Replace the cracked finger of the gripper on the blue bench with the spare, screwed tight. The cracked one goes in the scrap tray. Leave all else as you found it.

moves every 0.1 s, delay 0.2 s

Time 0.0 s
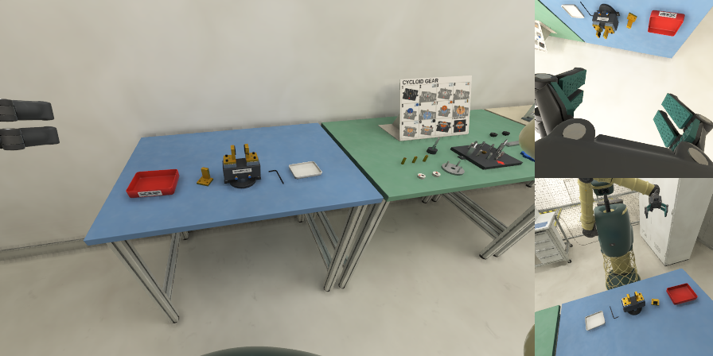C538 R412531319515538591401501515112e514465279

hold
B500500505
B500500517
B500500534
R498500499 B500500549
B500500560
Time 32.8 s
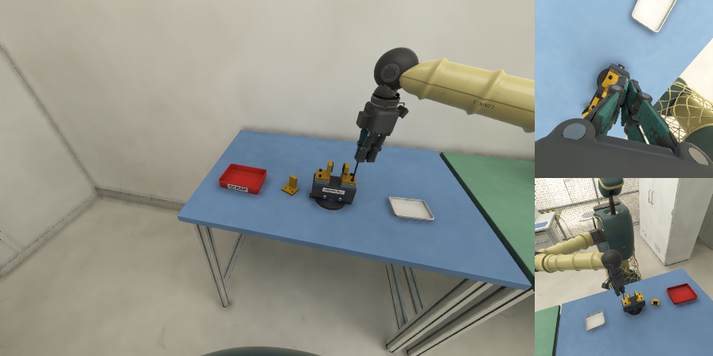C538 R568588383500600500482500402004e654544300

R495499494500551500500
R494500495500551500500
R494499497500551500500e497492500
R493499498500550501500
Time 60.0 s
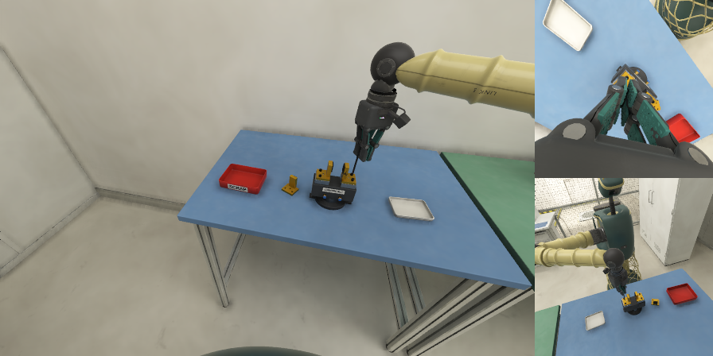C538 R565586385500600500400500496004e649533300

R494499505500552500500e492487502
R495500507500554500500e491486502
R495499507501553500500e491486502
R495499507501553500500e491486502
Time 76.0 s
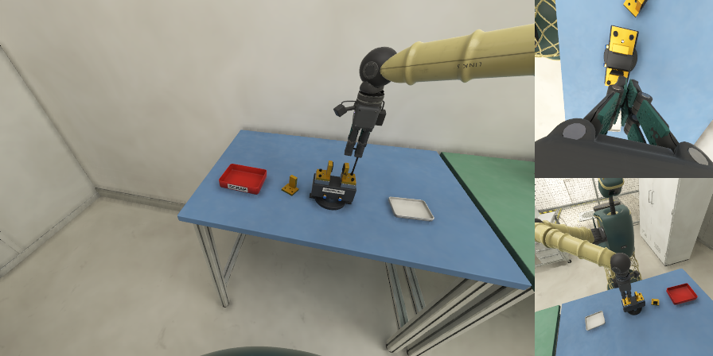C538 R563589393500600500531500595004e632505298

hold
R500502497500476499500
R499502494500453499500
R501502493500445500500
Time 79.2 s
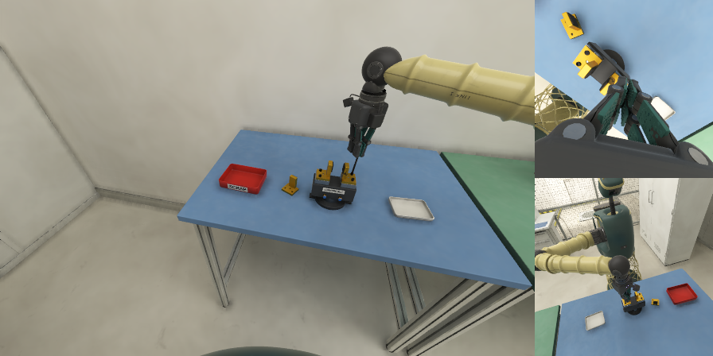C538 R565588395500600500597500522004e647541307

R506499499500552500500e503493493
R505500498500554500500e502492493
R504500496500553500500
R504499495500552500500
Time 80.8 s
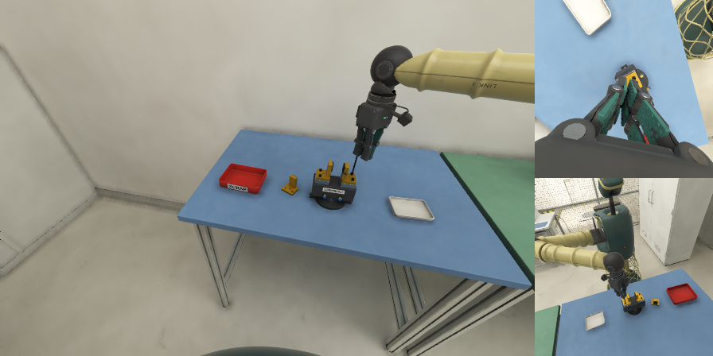C538 R567588388500600500406500467004e646524298

R493500501501551500500
R494499502500551500500
R494499503500552501500
R494499503500553500500
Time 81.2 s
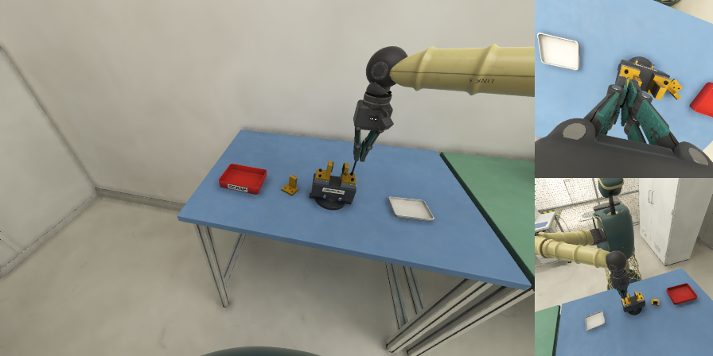C538 R564588388500600500409500542004e642518298

R495500504500553500500e487483501
R497499506500554500500e487484500
R498500507500554500500e486483500
R499499506501554500500e485481499
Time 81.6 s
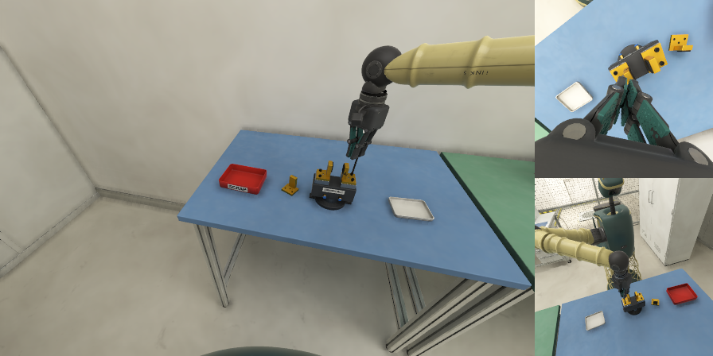C538 R563588390500600500468500595004e637510298

R499499506501550500500
R500500504500532500500
R500503501
R501504500500499500500
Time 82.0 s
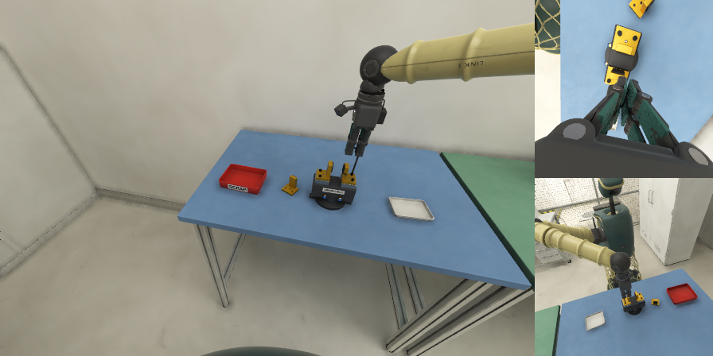C538 R563588393500600500534500594004e631503298

R500504499500494500500
hold
R500502500500498499500
hold
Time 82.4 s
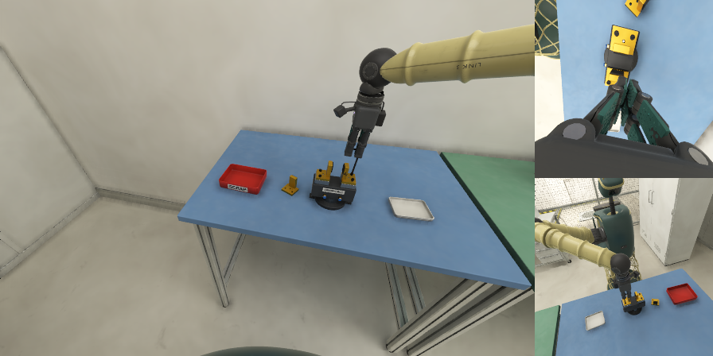C538 R563589393500600500530500595004e632504298

hold
R500502497500477500500
R500502494500453500500
R501502493500445500500
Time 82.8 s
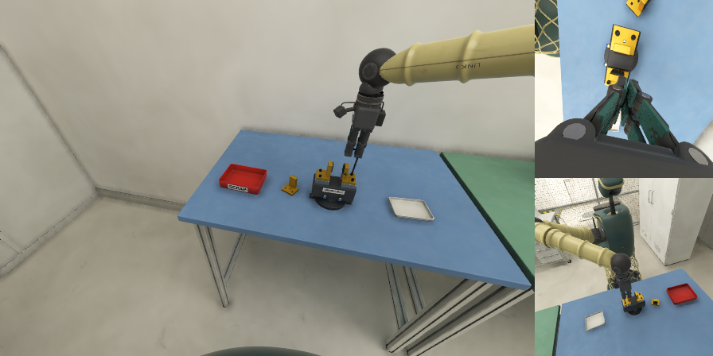C538 R563589392500600500517500598004e633505298

R502502493500446500500e517522501
R503502494500446500500e516522501
R504502495499446500500e514521501
R505502496499446500500e513520501
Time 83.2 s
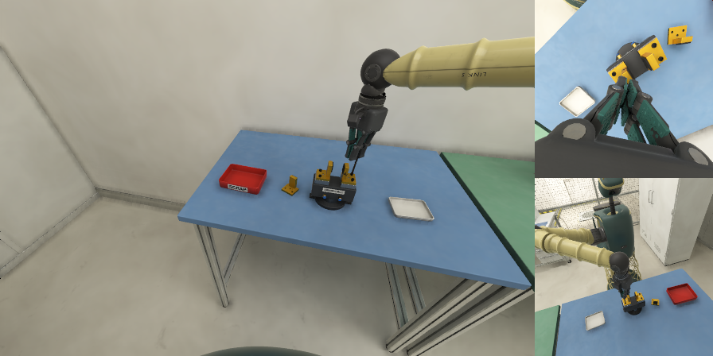C538 R563589389500600501441500581004e639514298

R505502497500446500500e512519501
R506502498500446500500e511518501
R506502499500447499500e510517501
R506502500500448499500
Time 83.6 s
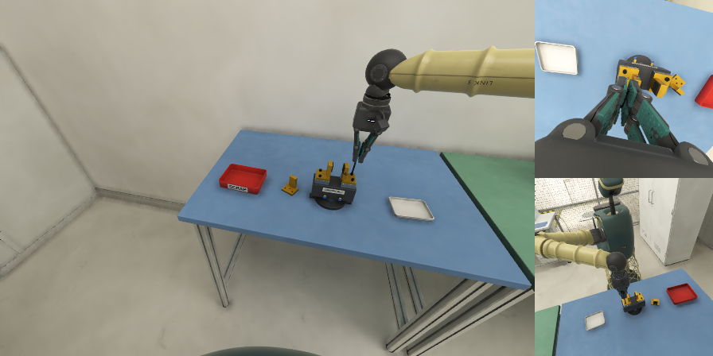C538 R565589388500600501401500514004e645521298

R506502501499448499500
R506502502499448499500
R505502503499448499500
R504502504499448499500
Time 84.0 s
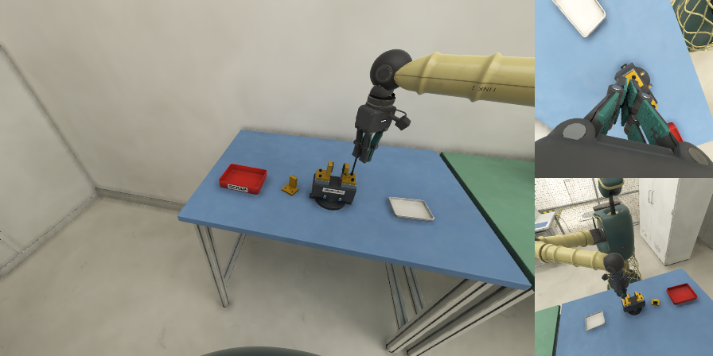C538 R568589389500600501420500441004e648527298

R503502505500448499500e502514507
R502502506500448499500e502514507
R501502506500448499500e500512507
R500502506500448499500e499510507
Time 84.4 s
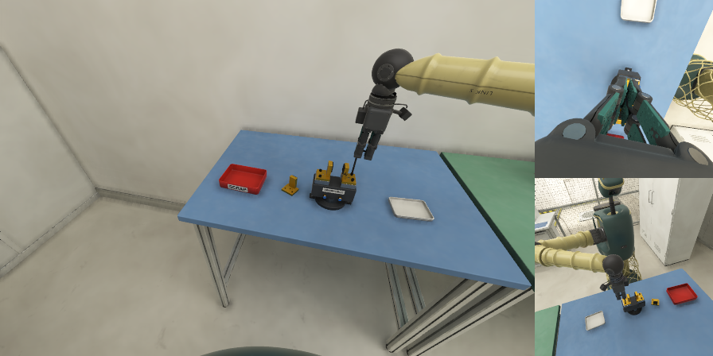C538 R569589391500600501483500401004e649533300

R498502506500449499500e499511508
R497502506500449499500
R496502505500448499500
R495502504500447499500
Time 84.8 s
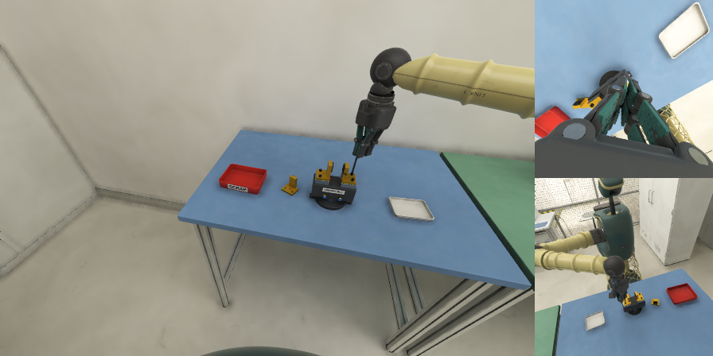C538 R569589393500600500556500417004e648537303

R495502503500447499500
R494502502500446500500
R493502501500446500500e499512507
R494502500500451499500
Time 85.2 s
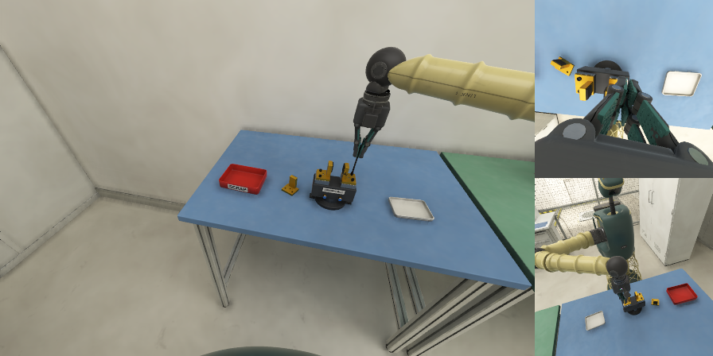C538 R567589395500600500598500481004e648540306

R496498499500471499500
R499495499500496500500
R503494500500524500500
R505497500500543500500
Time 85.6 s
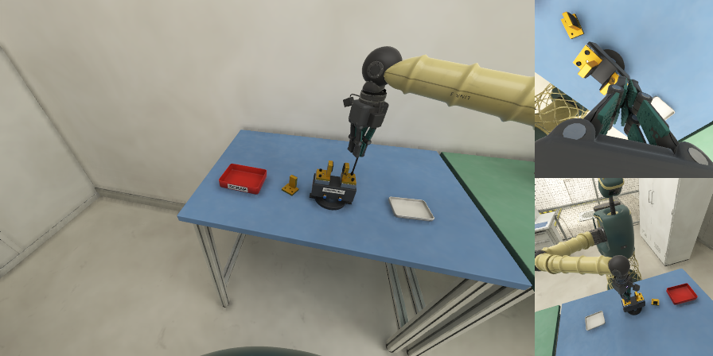C538 R565588395500600500597500522004e647542307

R505499499500552500500
R506500497500553500500e502493494
R505499496500553500500e503494493
R504499496500552500500e502492493
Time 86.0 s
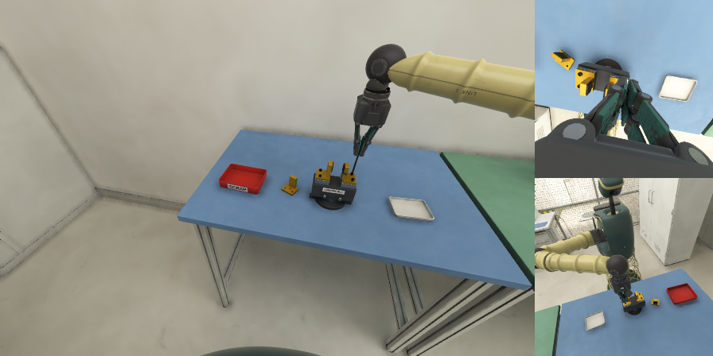C538 R568587394500600500588500453004e648538305

R503500495500551500500e502492493
R502499494500551500500
R501500493500551500500
R500499494500551500500
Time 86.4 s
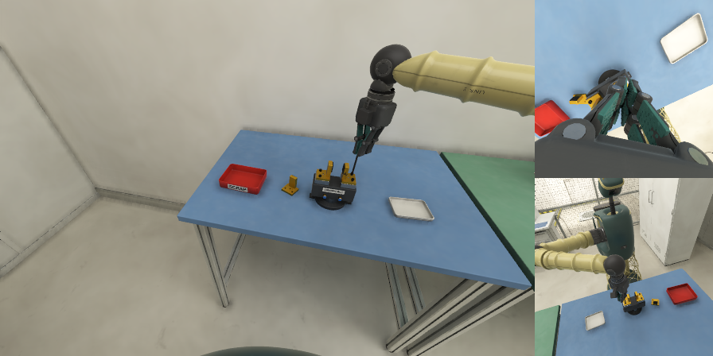C538 R569588392500600500530500405004e648535302

R499499494500552500500
R497499494500551500500
R496500494500551501500e499491495
R495499495500551500500e498491496
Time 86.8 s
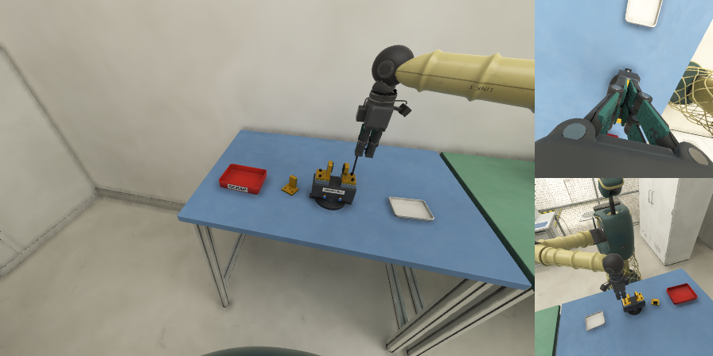C538 R569588390500600500455500411004e648529299

R495500496500551500500
R494499498500551500500
R493499499500551500500
R493499499501551500500
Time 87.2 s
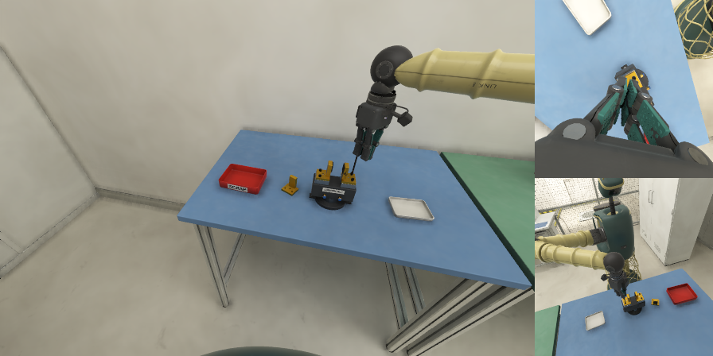C538 R567588388500600500406500467004e646524298

R493500500501551500500e492486499
R494499501500552500500e491486500
R494500503500553500500e489485501
R495499504500553500500
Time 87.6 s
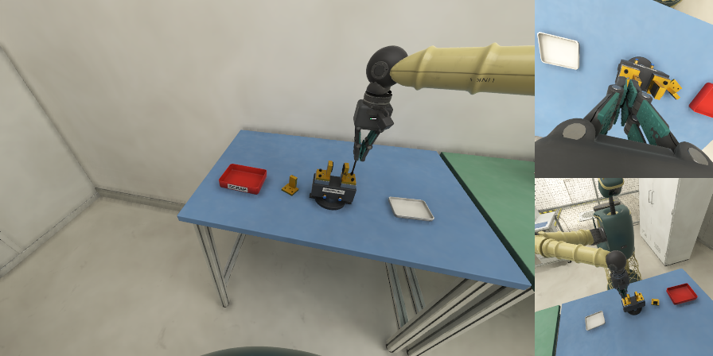C538 R564588388500600500409500542004e642517298

R495499505500553500500
R497499506501553500500
R498500506501554500500
R499499506500554501500
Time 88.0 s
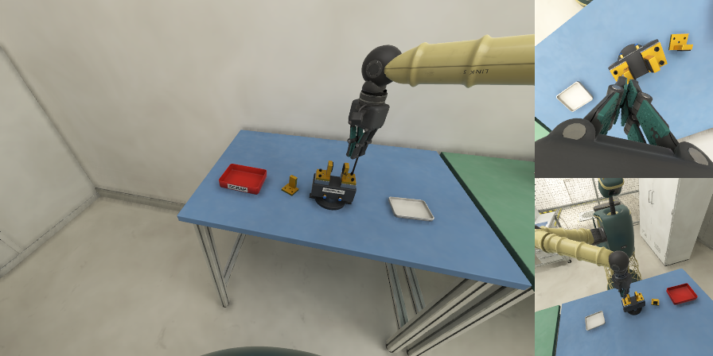C538 R563588390500600500467500595004e636509298

R500499505500550500500
R500501504500532500500e491491500
R500502501
R500504500500499500500
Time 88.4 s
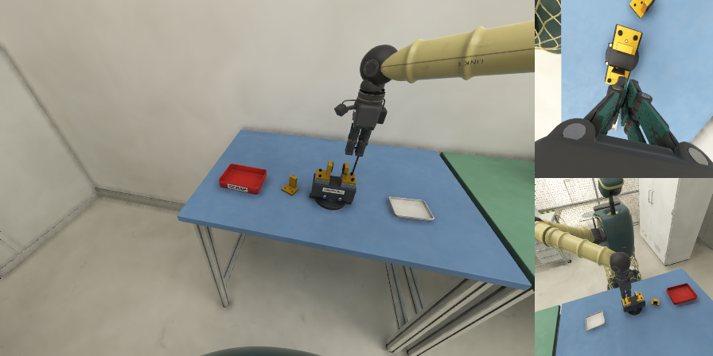C538 R563588393500600500534500594004e631503297

R500504499500494500500
hold
R500502500
hold
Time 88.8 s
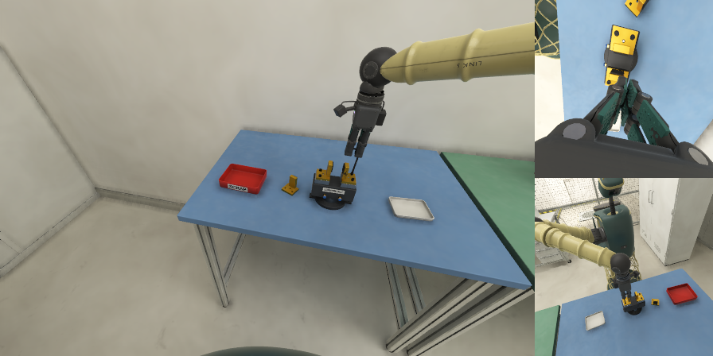C538 R563589392500600500530500595004e631504297

hold
R500502497500476499500
R500503494500453500500
R501503493500445500500
R502503494500445500500
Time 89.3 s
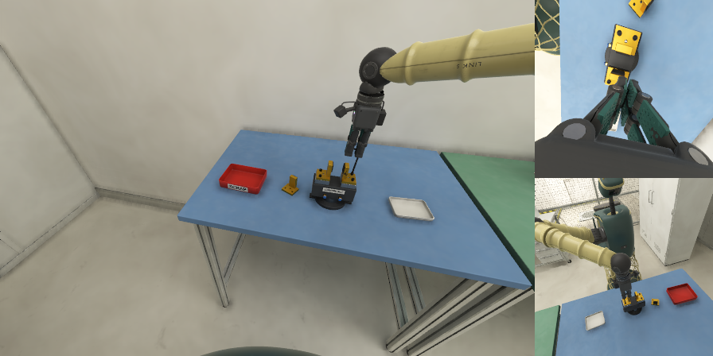C538 R563589392501600500507500600004e634507298

R503503494499445500500e517522501
R504503495499446500500e516523502
R505503496499446500500e515521501
R506503497499447500500e513519500
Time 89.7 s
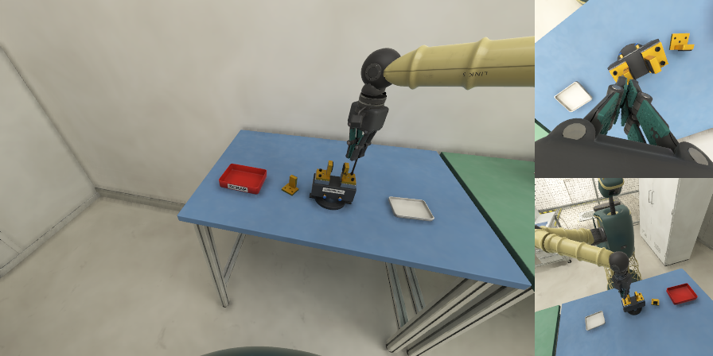C538 R564589389500600501433500574004e641515298

R506503498499447500500e511518501
R506503499499448500500e510517501
R506503500500448499500e508517502
R506503501500448499500
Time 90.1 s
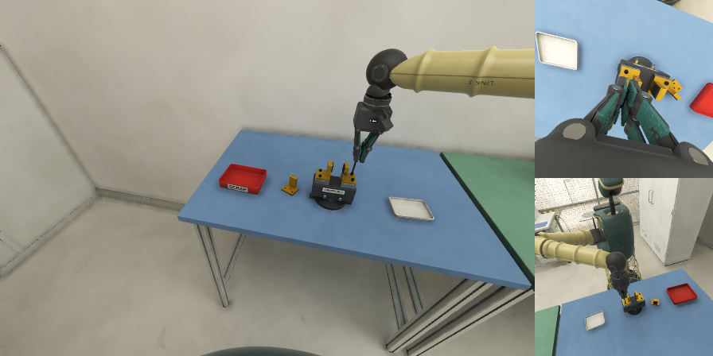C538 R566589388500600501400500505004e645523298

R505502502499448499500
R505502504499448499500
R504503504499448499500
R503503505500448499500
